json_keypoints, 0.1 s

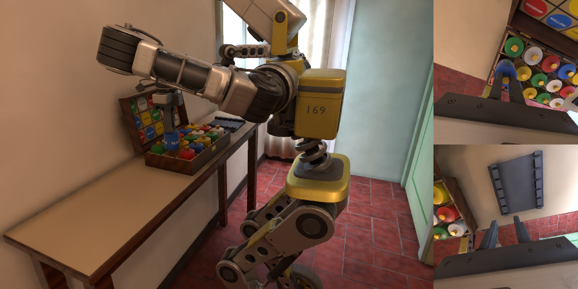R 345 -303 142, 0 0 -100, -1 -100 0, 34. L 380 103 143, 0 0 -100, 16 -99 0, 15. Base. Camera -134 808 436, 41 -83 -39, -90 -43 -3
{"right": {"points": [344.9, -302.4, 261.9, 345.0, -275.6, 141.8, 344.2, -329.5, 141.9]}, "left": {"points": [380.0, 102.6, 263.3, 383.0, 85.9, 143.3, 377.5, 120.3, 143.4]}, "base": [0.0, 0.0, 0.000]}

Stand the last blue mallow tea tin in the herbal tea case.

{"right": {"points": [344.8, -301.9, 262.5, 345.0, -275.2, 142.5, 344.2, -329.0, 142.5]}, "left": {"points": [379.9, 103.2, 252.3, 381.8, 93.3, 132.4, 378.7, 113.0, 132.3]}, "base": [-0.2, 0.0, 0.000]}
